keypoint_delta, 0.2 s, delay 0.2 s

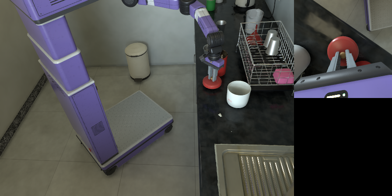R 269 981 1152, -1 100 0, -62 0 78, 19. Camera 1859, -9 69 72, 99 12 0

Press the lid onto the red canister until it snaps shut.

R500410500489500514513500484
